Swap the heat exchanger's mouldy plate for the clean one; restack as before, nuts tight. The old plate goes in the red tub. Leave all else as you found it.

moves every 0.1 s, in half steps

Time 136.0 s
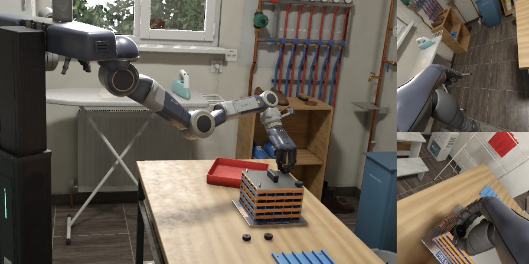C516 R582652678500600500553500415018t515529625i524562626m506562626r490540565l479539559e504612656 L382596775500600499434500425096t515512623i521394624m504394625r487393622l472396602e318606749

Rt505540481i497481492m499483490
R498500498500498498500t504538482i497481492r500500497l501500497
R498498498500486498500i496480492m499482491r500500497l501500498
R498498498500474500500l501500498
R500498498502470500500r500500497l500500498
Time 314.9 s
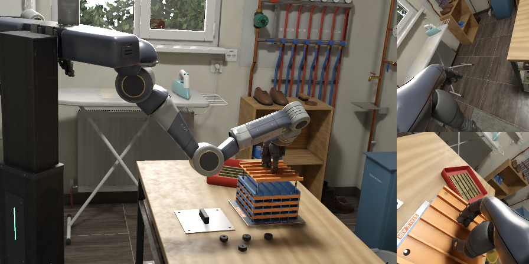C516 R568645659501600501473500596029t516524624i525568625m506568625r490543556l478542551e512625613 L374596743500600499447500415096t515512623i521394624m504394625r487393622l472396602e315606707

hold
hold
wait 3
R496498499
hold
hold
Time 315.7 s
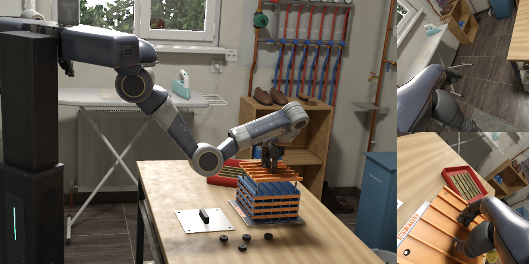C516 R567646659502600501473500596029t516524624i525568625m506568625r490543556l478542551e512626613 L374596744500600499447500415096t515512623i521394624m504394625r487393622l472396602e315606707

hold
R498500500
R498504498
R498508498
R500510498
R498508498
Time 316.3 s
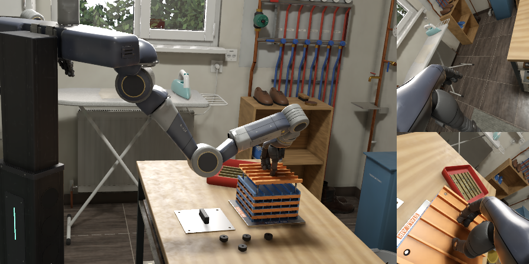C516 R567648659502600501473500596029t516524624i525568625m506568625r490543556l478542551e511626613 L374596743500600499447500415096t515512623i521394624m504394625r487393622l472396602e315606707

R498506500
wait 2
R498498498
hold
R498500498
R498504498i498490498m500492497
R498510498
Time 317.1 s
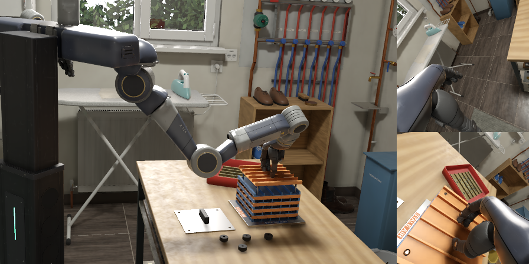C516 R567649659502600501473500596029t516524624i524568625m506568625r490543556l478542551e511627613 L374596743500600499447500415096t515512623i521394624m504394625r487393622l472396602e315606707

R498514498
R498512498
R498508500
R500504500
R498502500
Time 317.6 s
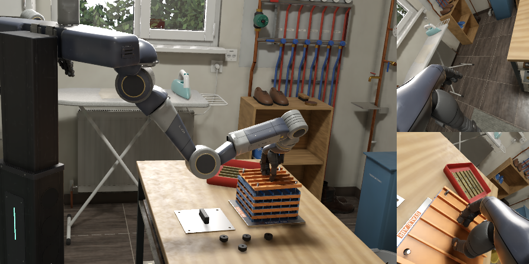C516 R567652659502600501473500596029t516524624i524568626m507568625r490543556l478542551e510628613 L374596743500600499447500415096t515512623i521394624m504394625r487393622l472396602e315606707

R496500499
R496500497
R499500496
R501502496
R500502498
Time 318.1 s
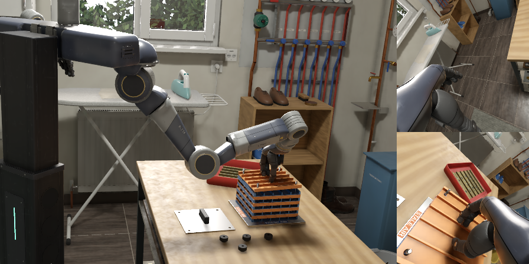C516 R567653659502600501473500596029t516524624i524568626m507568625r490543556l478542551e510628612 L374596744500600499447500415096t515512623i521394624m504394625r487393622l472396602e315606707

hold
R498498500
hold
R498498500500502500500t501517496
hold
hold
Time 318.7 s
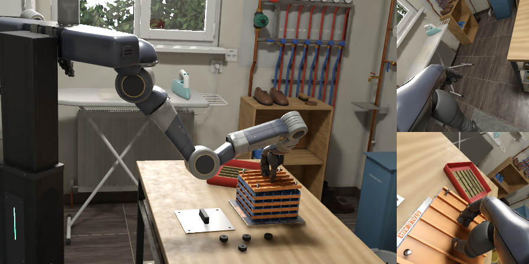C516 R567653659502600500474500597029t516524624i524568626m507568625r490543556l478542551e510628613 L374596744500600499447500415096t515512623i521394624m504394625r487393622l472396602e315606707

R498502498502498502500
R500508498503498505500
R500508498
R500506500t501513497i499492498m499494498
Rt500505499i500497499m500498499
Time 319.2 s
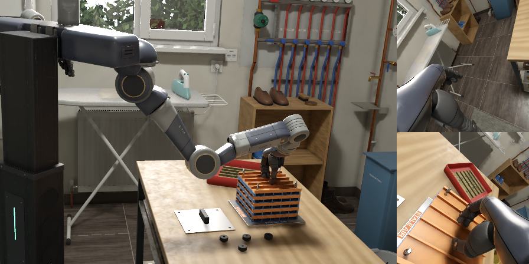C516 R568655659500600502473498596029t516524625i524568626m507568625r490543556l478542551e510628613 L374596743500600499447500415096t515512623i521394624m504394625r487393622l472396602e315606707

Rt500499500i500501500m500501500
R498500498t500498500i500502500m500502500
R498500498502500502500t500497500i500503500m500503500
Rt500496500i500504500m500504500
Rt500496500i500504500
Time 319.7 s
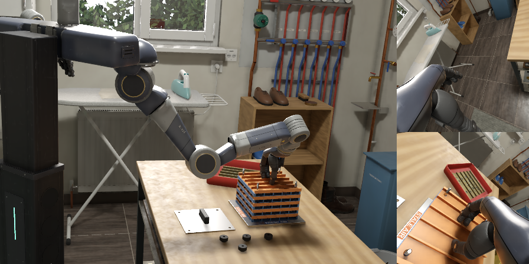C516 R567655659499600502473498596036t516521624i524572626m507572625r490543556l478542551e510628613 L374596744500600499447500415096t515512623i521394624m504394625r487393622l472396602e315606707

Rt500496500
Rt500496500
hold
Rt501497500
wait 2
R498488498t499505500i500495499m500496500r500498510l501497509
R496474497
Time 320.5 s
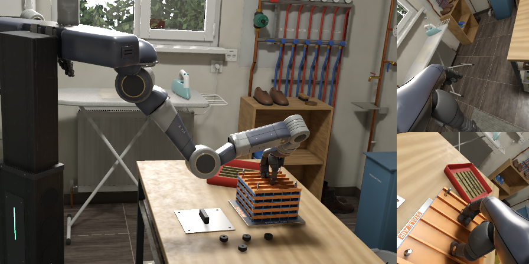C516 R567654659499600502473498596040t516517624i524573626m507573625r490542557l478541552e510627613 L374596744500600499447500415096t515512623i521394624m504394625r487393622l472396602e315606707

R485460493500512498500
R466454485500528500500t500504500e472526486
R441466476500548500500t501510498i499496499m499495498r500499500l500500499
R423482468500564500500t500502500i500500501m499500500r500500501l500500501
R409492464500574500500t500509498i499496500m500495499r500500499l500500499
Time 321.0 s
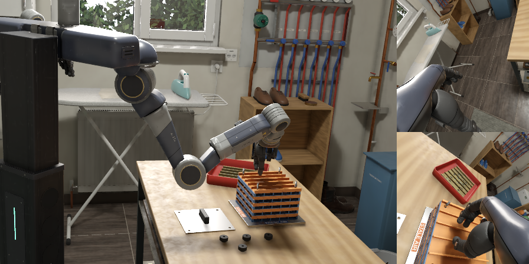C516 R556646654500600502507498600024t516528623i524567625m506567624r490540566l479539559e497637610 L374596743500600499447500415096t515512623i521394624m504394625r487393622l472396602e315606708

R404498461500582500500t499497501i500502501m500502501r500500501l500500501
R400508460500584502500
R401520462500584502500
R411542464500576500500
R423562468500566500500
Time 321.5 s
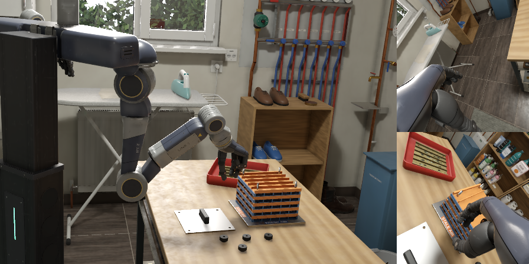C516 R531650644502600502574497567029t515525624i524569626m506569625r490540566l478539560e454647613 L373596744500600499447500415096t515512623i521394624m504394625r487393622l472396602e315606708

R430578470498558500500
R436586471498554500500e329432519
R447578477498544500500e366428537
R464556485500528500500e419446539
R483532493500514500500e461470523
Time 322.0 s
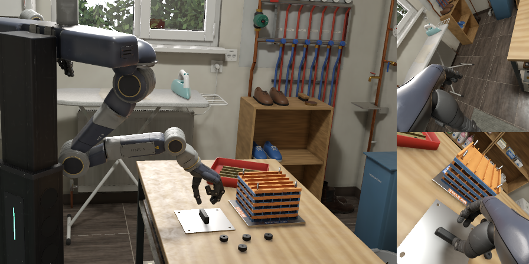C516 R515669638502600501596497529029t515525624i524569626m506569625r490540566l478539560e415633620 L373596744501600499447500415096t515512623i521394624m504394625r487393622l472396602e315606708

R494514497
hold
hold
hold
hold
hold
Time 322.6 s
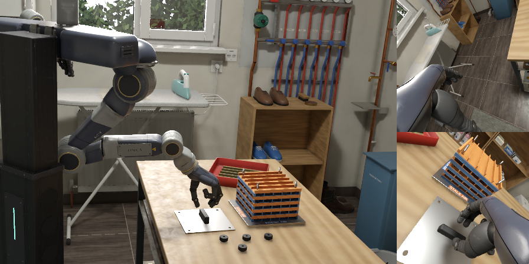C516 R515671638502600500596498527029t515525624i524569626m506569625r490540566l478539560e413631621 L373596744501600499447500415096t515512623i521394624m504394625r487393622l472396602e315606708

R503502496
hold
R503500496
hold
hold
R501508496
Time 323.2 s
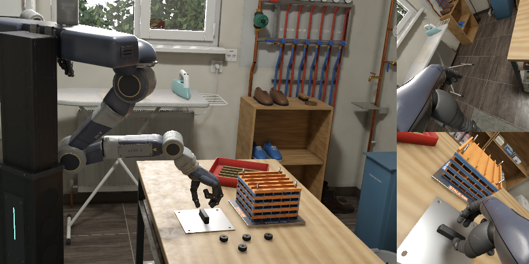C516 R515671637502600500596498527029t515525624i524569626m506569625r490540566l478539560e413631621 L373596744501600499447500415096t515512623i521394624m504394625r487393622l472396602e315606708

R501518496
R500528498
R500534498
R500532498
R500526498
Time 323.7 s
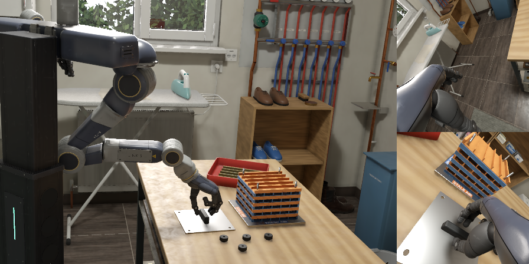C516 R515678637502600501596498527029t515525624i524569626m506569625r490540566l478539560e413631620 L373596744501600499447500415096t515512623i521394624m504394625r487393622l472396602e315606708

R500518498
R501510496
hold
R500502498
Rt500504500i500495500m500497500
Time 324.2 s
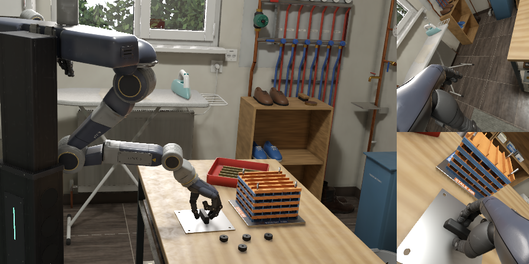C516 R515681637502600500596498527029t515525624i524569626m506569625r490540566l478539560e413631620 L373596744501600499447500415096t515512623i521394624m504394625r487393622l472396602e315606708

Rt500505500m500496500
Rt500505500i500494500m500496500
Rt500504500i500494500m500496500
Rt500504500i500494500m500496500
Ri500494500m500496500
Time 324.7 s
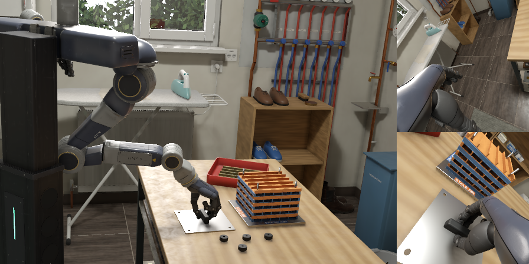C516 R515681637502600500596498527016t515531624i524561626m506563625r490540566l478539560e413631620 L373596744501600499447500415096t515512623i521394624m504394625r487393622l472396602e315606708

Rt500504500i500499499m500496500
Rt500499500m500495500
Rt500501500i499496499m501500500
Rt501506498i499493499m500498499r500500499l501500499
Rt501513496i499491498m500496497r500500497l501500497
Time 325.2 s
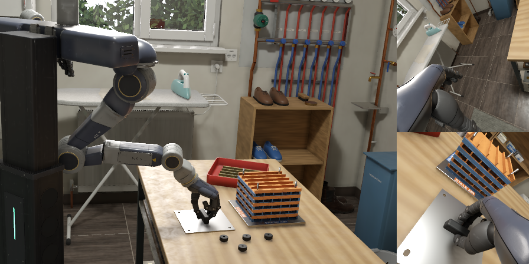C516 R515681637502600500596498527013t515532625i524560626m506561625r490540566l479539560e413631620 L373596744501600499447500415096t515512623i521394624m504394625r487393622l472396602e315606708

Rt501515495i499490497m499494497
Rr500500497l501500497
R500496498r500500497l501500497
R500490498r500500497
R500476498r500500497l500500498
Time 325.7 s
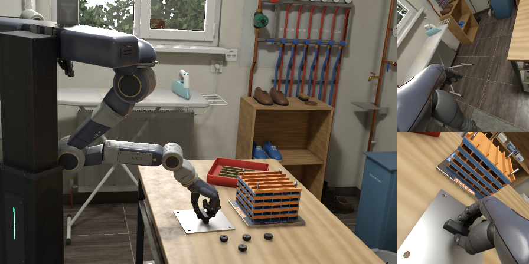C516 R515681637502600500596498527011t515533624i525559626m506560625r490540561l480539555e413631620 L373596744501600499447500415096t515512623i521394624m504394625r487393622l472396602e315606708

R500464498t502514496r500500497l500500498
R500464498
R501472496r500501497l500501498
R501484496
hold
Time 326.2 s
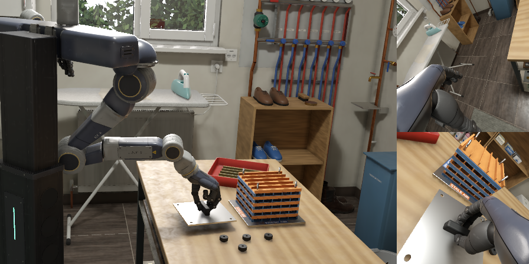C516 R515674637502600500596498527011t514533624i525558626m506560625r491540558l479540552e413631620 L373596744501600499447500415096t515512623i521394624m504394625r487393622l472396602e315606708

hold
R504480499r499501499l500501499e507504507
R506460501
R512428502
R520404504t503515495r500502499l500501499
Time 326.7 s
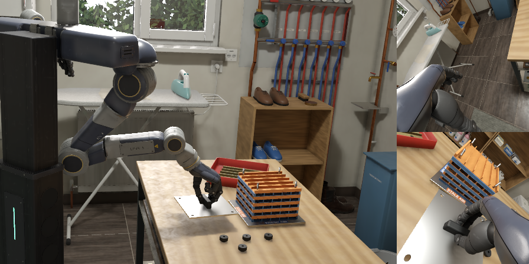C516 R516665638502600500596498527011t514533624i525558626m506560625r490541557l478541551e416634620 L373596744501600499447500415096t515512623i521394624m504394625r487393622l472396602e315606708

R531392508
R542398514502502500500
R565426523
R588454531500504502500
R606476539500506502500
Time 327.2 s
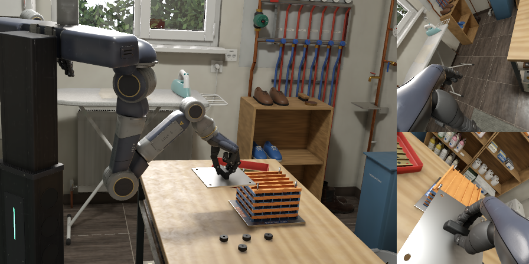C516 R531644644502600501597498525011t515533624i525558626m506560625r490543556l478542550e456647612 L373596744501600499447500415096t515512623i521394624m504394625r487393622l472396602e315606708

R618488544500506500500
R619494546
R615494545502504498500e611468493
R599498538502506498500e586468499
R576502527e558474505
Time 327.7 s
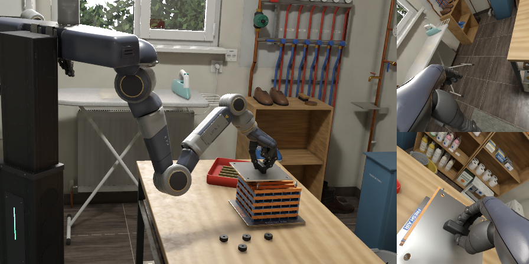C516 R561643657501600500598499520011t515533624i525558626m506560625r490543556l478542550e491640609 L374596744500600499447500415096t515512623i521394624m504394625r487393622l472396602e315606707

R546504517e529488506
R521504508e510498502
hold
hold
R498498498500500498500
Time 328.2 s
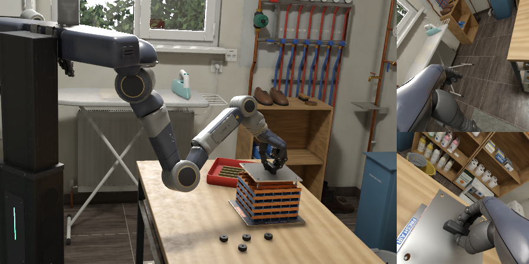C516 R568644659502600501598498520011t515533624i525558626m506560625r490543556l478542550e495638610 L374596743500600499447500415096t515512623i521394624m504394625r487393622l472396602e315606707

hold
hold
R498498498500500498500
R496502499499500496500
R496506499499500496500
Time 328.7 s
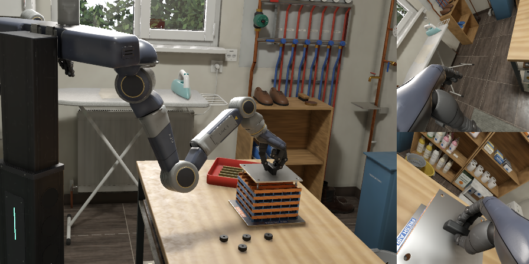C516 R568645659504600500598496520011t515533624i525558626m506560625r490543556l478542550e493639610 L374596744500600499447500415096t515512623i521394624m504394625r487393622l472396602e315606708

R496510499
R498508498
R498504498
R498500498
hold
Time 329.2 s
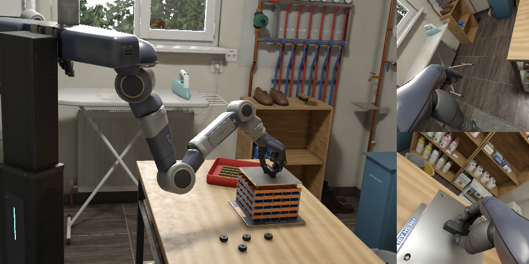C516 R568647659505600500598495520011t515533624i525558626m506560625r490543556l478542550e491640610 L374596744500600499447500415096t515512623i521394624m504394625r487393622l472396602e315606708

hold
Rt504515496i497491497
hold
R496496497
hold
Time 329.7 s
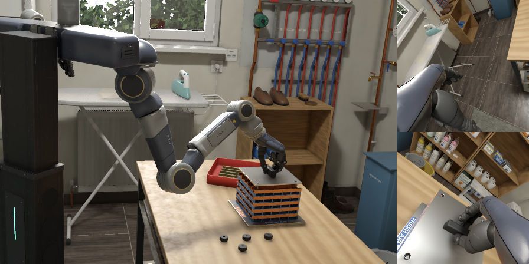C516 R568647659505600500598495520011t515533625i523559626m506560625r490543556l478542550e491640610 L374596744500600499447500415096t515512623i521394624m504394625r487393622l472396602e315606708

hold
hold
R498502498
R498508498500498500500
R498510498
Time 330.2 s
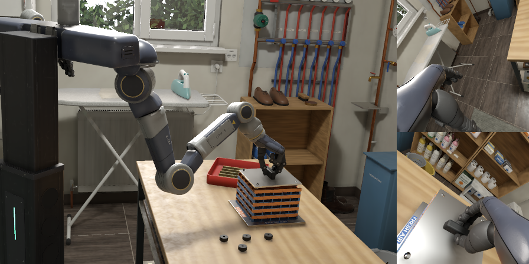C516 R567649659504600500598496521011t515533625i523559626m506560625r490543556l478542550e490641610 L374596744500600499447500415096t515512623i521394624m504394625r487393622l472396602e315606707

R500508500500498498500
R500506500
hold
hold
R496498499
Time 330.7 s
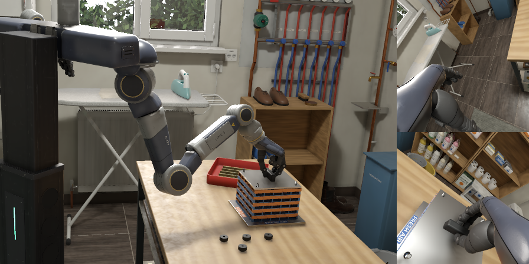C516 R568650659505600500598495521011t515533625i523559626m506560625r490543556l478542550e489641609 L374596744500600499447500415096t515512623i521394624m504394625r487393622l472396602e315606708

R496500497
hold
R501500496
Rt503514495
hold
R500500498500500500500
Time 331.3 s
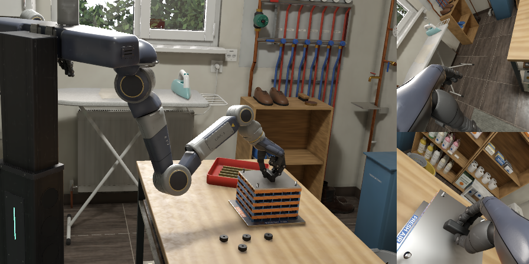C516 R568651659505600500598495522011t515533624i523559626m506560625r490543556l478542550e489641609 L373596744500600499447500415096t515512623i521394624m504394625r487393622l472396602e315606707

R498498500
hold
hold
R498498498500498500500
hold
R500498500500498500500
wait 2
R496498497
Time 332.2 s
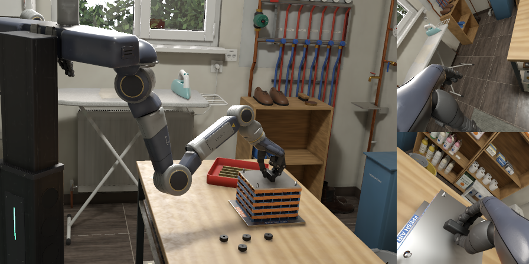C516 R568651659505600500597495523011t515533624i523559626m506560625r490543556l478542550e489641609 L374596743500600499447500415096t515512623i521394624m504394625r487393622l472396602e315606708

hold
R499498496t502514495
hold
R501498496
R500498498
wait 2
R498498500
hold
R500498500500498500500
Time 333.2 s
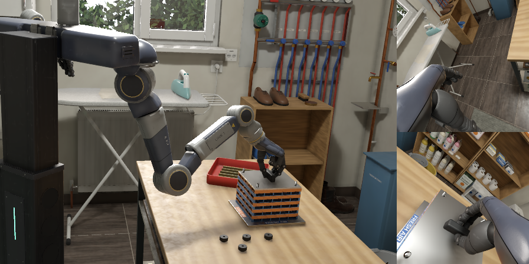C516 R568651659505600500597495523011t515533624i523559626m506560625r490543556l478542550e489641609 L374596744500600499447500415096t515512623i521394624m504394625r487393622l472396602e315606708

hold
R498498500
hold
R496498497
hold
R501498496
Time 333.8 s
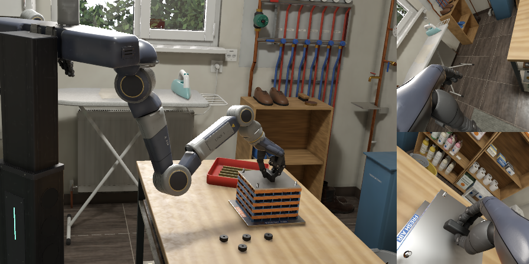C516 R567651659505600500597495524011t515533624i523559626m506560625r490543556l478542550e489641609 L374596744500600499447500415096t515512623i521394624m504394625r487393622l472396602e315606708

hold
R500498498
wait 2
R498500500t500507498i500496499m500498499
Rt501500500i500499500m500499500
Rt500499500i500502500m500502500
Rt500497500i499503500m500503500
Rt500497500i499503500m500503500
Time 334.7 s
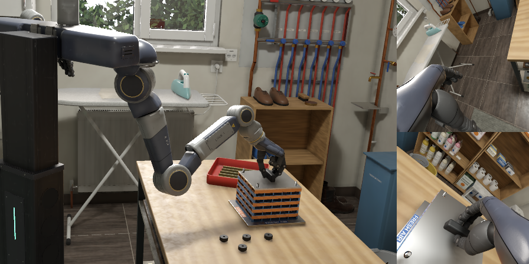C516 R567651659505600500597495524016t515530624i523561626m506562625r490543556l478542550e489641609 L374596744500600499447500415096t515512623i521394624m504394625r487393622l472396602e315606708

hold
Rt500499500i500504499r500499502l500499501
Ri501502499r500498506l501498505
Rr500499505l500498504
Rm501501500r500499503l501499506
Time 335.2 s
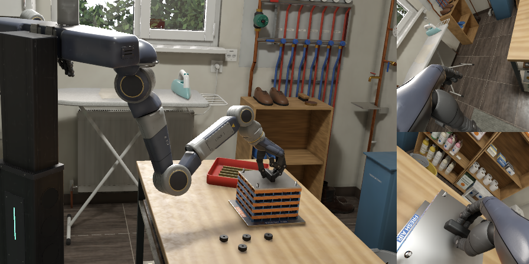C516 R567651660505600500597495524020t515529624i524565625m506564625r490541561l478540555e489641609 L373596744500600499447500415096t515512623i521394624m504394625r487393622l472396602e315606708

Rr500498504l500499504
Rl501500504
Rl500500502
R500492498t500494500i500506500m500506500r500500502
R499482496l500500501
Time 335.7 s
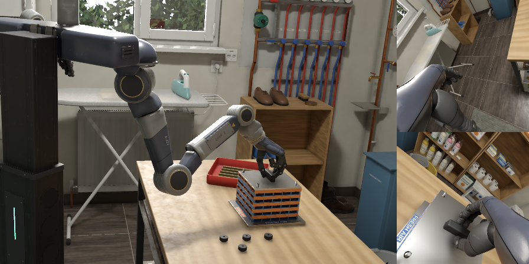C516 R568650659505600500597495524025t515527624i524567625m507567625r490539565l478539559e489641609 L373596744500600499447500415096t515512623i521394624m504394625r487393622l472396602e315606708

R492472488r500501501
R481464472500502500500r500501501
R465466448500504502500
R446478422502504502500
R433490403502506502500e430522484
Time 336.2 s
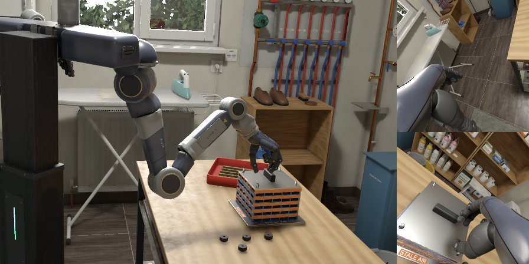C516 R559643646504600500598496521032t514523624i524570625m507570625r490540566l478539560e485643608 L374596744500600499447500415096t515512623i521394624m504394625r487393622l472396602e315606708

R429498396499506504500
R427504396499506504500
R428508398499506504500
R435526408499504504500
R444552420499504504500
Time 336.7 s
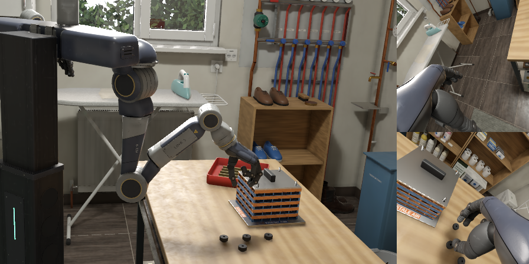C516 R540647620502600500599498516032t514523624i524570625m507570625r490540566l478539560e460647611 L373596744500600499447500415096t515512623i521394624m504394625r487393622l472396602e315606708

R452578432499504504500
R461598441500504502500
R467602449
R472594458498502502500
R480574469e462486517
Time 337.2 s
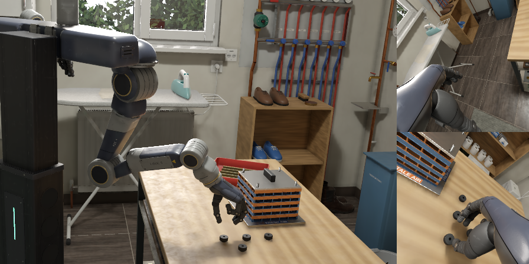C516 R531671606500600500599500514032t514523624i524570625m507570625r490540566l478539560e439644626 L373596744500600499447500415096t515512623i521394624m504394625r487393622l472396602e315606708

R489546484500502500500e475492501
R495522493e488496498
R499508496
hold
hold
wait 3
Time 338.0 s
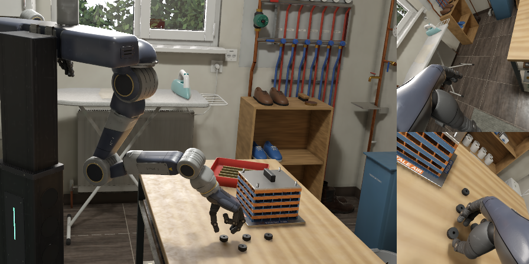C516 R530676605500600500599500513032t514523624i524570625m507570625r490540566l478539560e435642626 L373596744501600499447500415096t515512623i521394624m504394625r487393622l472396602e315606708

R503500496
hold
hold
hold
R498510500
R498520502
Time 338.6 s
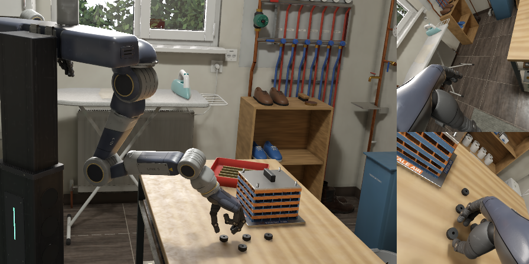C516 R530677605500600500599500513032t515523624i524570625m507570625r490540566l478539560e435642626 L373596744501600499447500415096t515512623i521394624m504394625r487393622l472396602e315606708

R498528502
R498530502
R498524500
R500516498t501504500i500496500m500496500
Rt500505500i500495500m500495500
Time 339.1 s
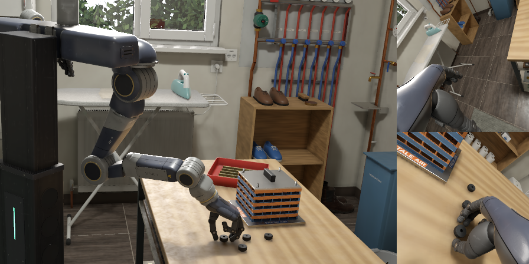C516 R530683606500600500599500513031t515524624i524570625m507570625r490540566l478539560e434642627 L373596744501600499447500415096t515512623i521394624m504394625r487393622l472396602e315606708

R500502498i500495500
Rt500504500i500495500m500495500
Rt500504500i500495500m500495500
Ri500495500m500495500
Rt500499500i500494500m500501500
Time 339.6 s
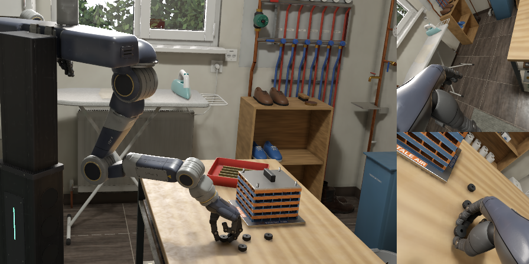C516 R530683606500600500599500513020t515528625i524563626m507563626r490540566l478539560e434642627 L373596744501600499447500415096t515512623i521394624m504394625r487393622l472396602e315606708

Rt501504499i499498499m500498499
Rt501509497i499497498m499496498r500500498l500500498
Rt501513497i499497498m499495498r500500497l501500497
R500498498t501509498i500497499m500497499
R502486500500498500500i499496499m500496499r500500497l501501497
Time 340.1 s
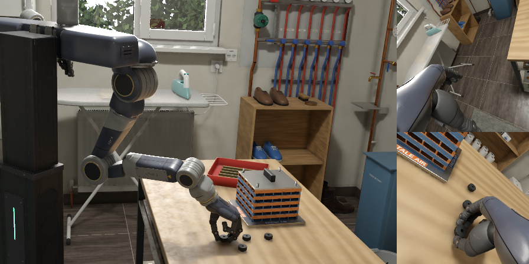C516 R530683606500600500599500513019t515529624i524562625m506563625r490540563l479539557e434642627 L373596744501600499447500415096t515512623i521394624m504394625r487393622l472396602e315606708

R505470505500496500500t501508498r500500497
R511440514500490500500i499495499l500500498
R519414526500484500500m500495498r500500497l500500498
R528396534500480500500t501509498l500500498
R531388541500476500500t501511498r500501497l500501498
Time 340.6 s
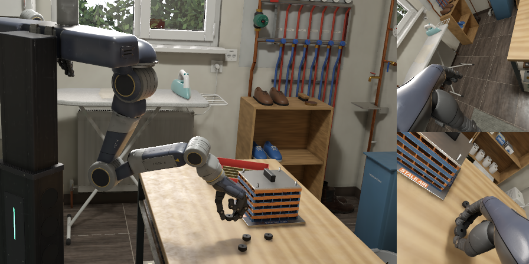C516 R534665611500600499597500524019t515529624i524562626m506563625r490540559l479540554e442645621 L373596744501600499447500415096t515512623i521394624m504394625r487393622l472396602e315606708

R535392548502472500500t501511497i499494498m500494498l500501498
R540404555502468502500l500501498
R549430571502460502500r499501498
R559458585500452500500l500501499e612486461
R567480595500444500500e604478469
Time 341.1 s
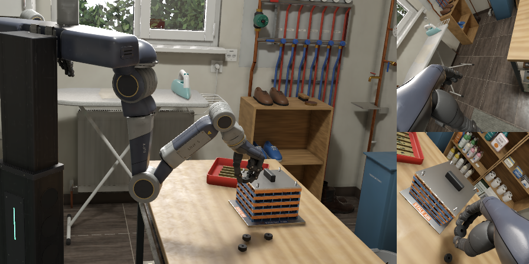C516 R546643630500600499583500555018t515529624i524562625m506563625r490542556l478541551e473646608 L373596744501600499447500415096t515512623i521394624m504394625r487393622l472396602e315606708

R572492602502442500500r500502499
R573498606502440500500
R573498606502440498500
R573498606502440498500
R573498604504440499500
